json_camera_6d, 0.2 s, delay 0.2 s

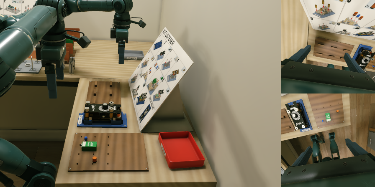R -237 -27 828, -7 89 46, 9 46 -88, 110. L -82 -157 1223, -7 89 46, 9 46 -88, 110. Base. Camera 584, 7 -89 -46
{"right": {"position": [-0.237, -0.027, 0.828], "rotation": [0.994, 0.019, 0.108, 0.087, 0.463, -0.882], "gripper": 0.110}, "left": {"position": [-0.082, -0.157, 1.223], "rotation": [0.994, 0.018, 0.108, 0.088, 0.463, -0.882], "gripper": 0.110}, "base": [0.000, 0.000, 0.000]}

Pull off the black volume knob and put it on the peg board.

{"right": {"position": [-0.235, -0.025, 0.827], "rotation": [0.994, 0.022, 0.110, 0.087, 0.464, -0.881], "gripper": 0.110}, "left": {"position": [-0.081, -0.156, 1.223], "rotation": [0.994, 0.021, 0.110, 0.088, 0.464, -0.881], "gripper": 0.110}, "base": [0.059, -0.038, 0.006]}
